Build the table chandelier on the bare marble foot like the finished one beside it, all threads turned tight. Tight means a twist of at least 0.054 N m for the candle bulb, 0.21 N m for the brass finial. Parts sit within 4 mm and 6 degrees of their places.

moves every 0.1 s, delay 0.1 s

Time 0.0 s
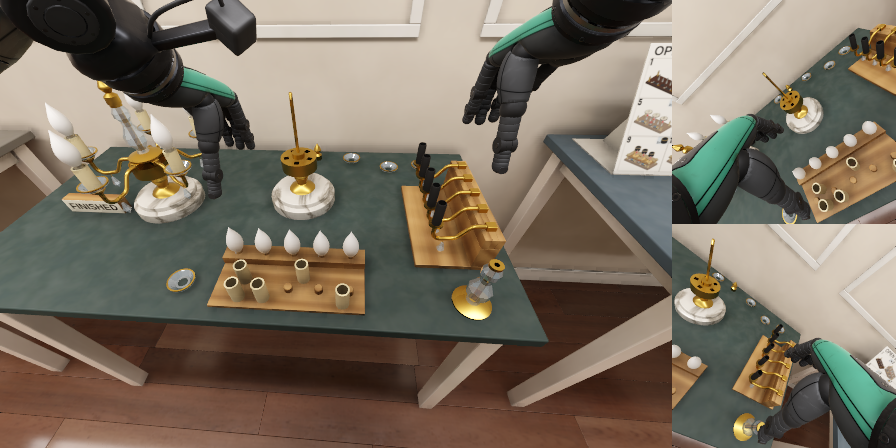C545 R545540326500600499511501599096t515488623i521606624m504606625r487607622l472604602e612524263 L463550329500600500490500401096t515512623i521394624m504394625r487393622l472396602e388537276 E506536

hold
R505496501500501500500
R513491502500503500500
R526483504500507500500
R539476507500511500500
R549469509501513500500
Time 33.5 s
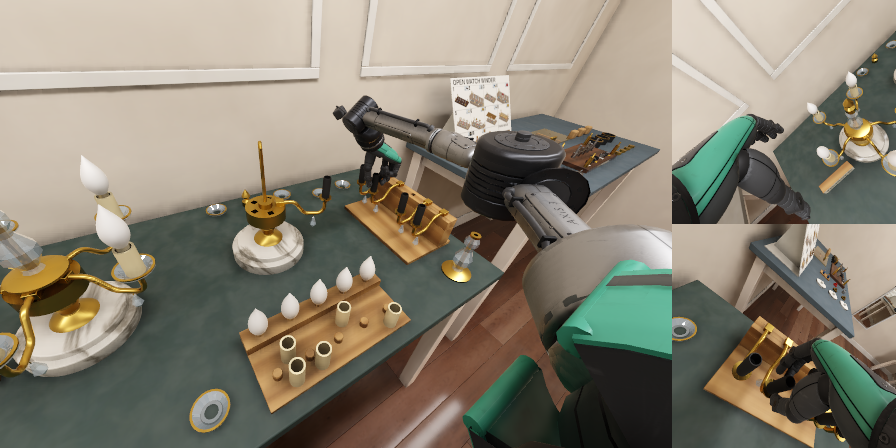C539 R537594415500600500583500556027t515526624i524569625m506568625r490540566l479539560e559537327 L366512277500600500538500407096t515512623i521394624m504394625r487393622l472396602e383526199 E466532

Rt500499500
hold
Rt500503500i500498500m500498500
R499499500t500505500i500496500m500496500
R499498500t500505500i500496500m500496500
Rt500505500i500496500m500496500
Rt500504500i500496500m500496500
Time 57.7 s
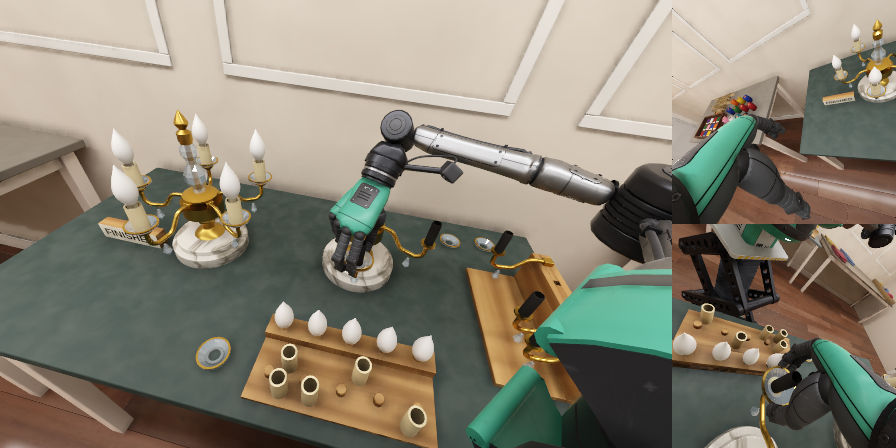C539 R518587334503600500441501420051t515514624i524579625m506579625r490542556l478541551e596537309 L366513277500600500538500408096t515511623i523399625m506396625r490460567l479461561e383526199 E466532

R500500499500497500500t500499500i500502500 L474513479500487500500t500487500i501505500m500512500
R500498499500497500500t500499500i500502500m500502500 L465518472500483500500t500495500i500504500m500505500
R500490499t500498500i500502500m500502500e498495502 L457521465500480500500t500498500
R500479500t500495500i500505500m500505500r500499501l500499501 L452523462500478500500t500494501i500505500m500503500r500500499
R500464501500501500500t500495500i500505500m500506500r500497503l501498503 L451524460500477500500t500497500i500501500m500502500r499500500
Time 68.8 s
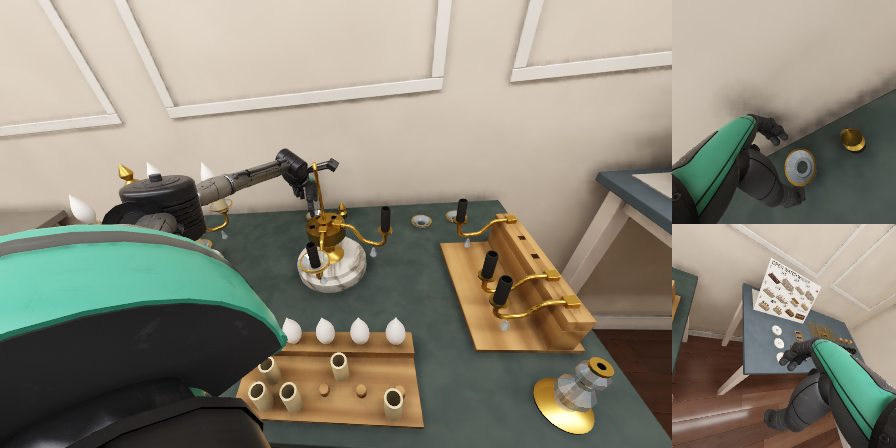C537 R644514242500600500560500580065t515507624i524587626m506587625r490540566l478539560e601515161 L466617430500600500503500400070t515496625i524411625m506411625r490460566l479461559e431549331 E549532

L500516500t500498500i500501500m500502500r500499500l500501500
L500514500r500500501l500500501
L501509500
L500504500m500499500
hold
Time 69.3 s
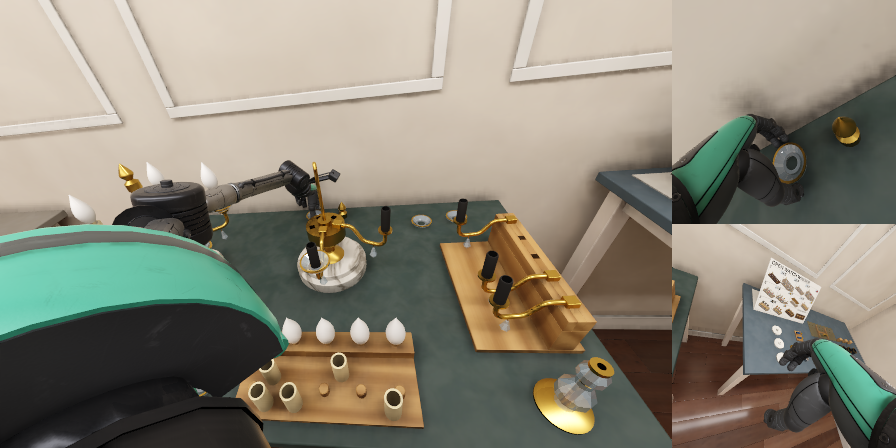C537 R644514242500600500560500580065t515507624i524587626m506587625r490540566l478539560e601515161 L467624430501600500503500400062t515491625i524414625m506414625r490460566l479461559e433552331 E549532

hold
hold
Lt500496500i500505500m500505500
Lt500491500
Li500505500m500505500
Lt500497500i500505500m500505500
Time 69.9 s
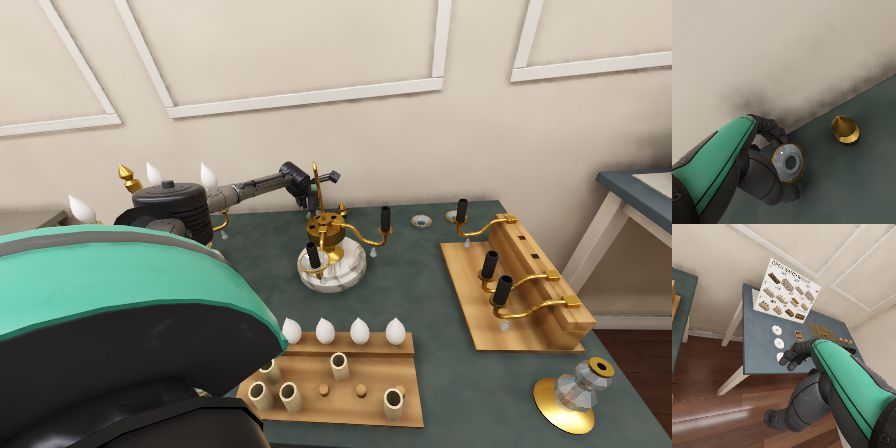C537 R644514242500600500560500580065t515507624i524587626m506587625r490540566l478539560e601515161 L467625430501600500503500400056t515489625i524417625m506417625r490460566l479461560e433552331 E549532

Lt500501500i500501500m500501500
Lt500495500i500502500m500502500r500500499l500500499
Lt500489499i500503500m500503499r500500497l500500497
Lt501488498i499504500m500504499l501500497
L500495499i499505500r500500497
L500486499t501489498i499507499m500507499r500500497l501499498
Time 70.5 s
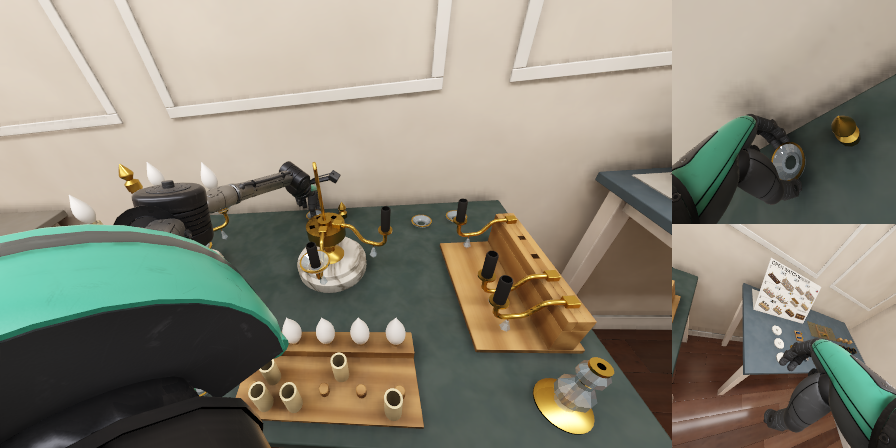C537 R644514242500600500560500580065t515507624i524587626m506587625r490540566l478539560e601515161 L467624430501600500503500400051t515485625i524419626m506419625r490460564l479461557e433552331 E549532

L503474498t500489499r500500497l501500498
L509463495500501500500r500500497l500500498
L519456490
L530454483500502500500r500500497l500500498
L538456477500503501500
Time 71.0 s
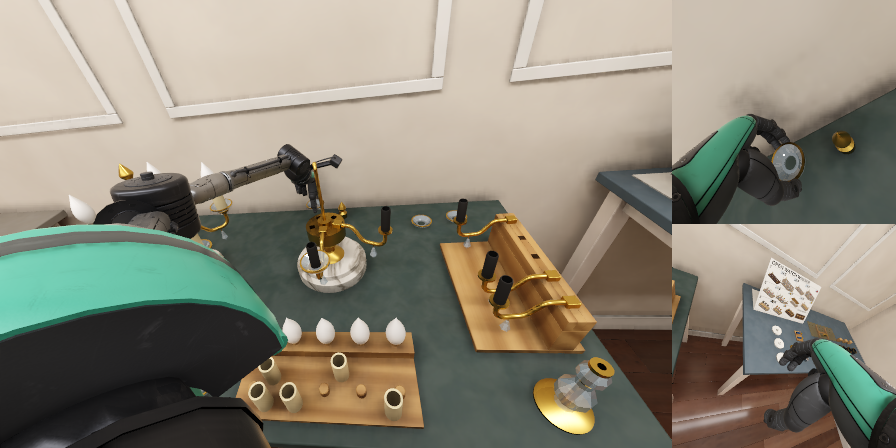C537 R644514242500600500560500580065t515507624i524587626m506587625r490540566l478539560e601515161 L471610428501600500502500400050t515485624i524420625m506420625r490460560l479460554e429547330 E549532

L542459473500503501500r500499498l500499498
L543463469499503501500
L542465465499503500500
L540467461500503500500r499499499l500499499
L538469458500503500500
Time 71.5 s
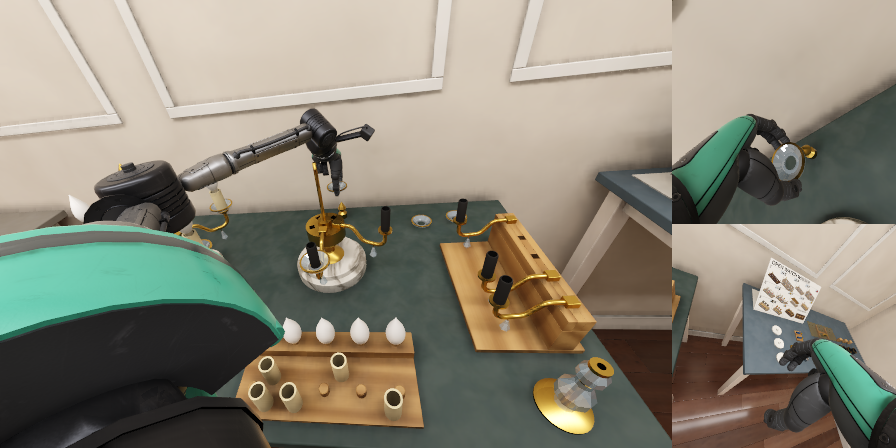C537 R644514242500600500560500580065t515507624i524587626m506587625r490540566l478539560e601515161 L491590413499600501497501400050t515485624i524420625m506420625r491459557l479459552e428543330 E549532

L536471455499504501500e505495503
L533472451499504501500r500498499
L529474448499504500500
L526477446499504500500
L522479444499504501500
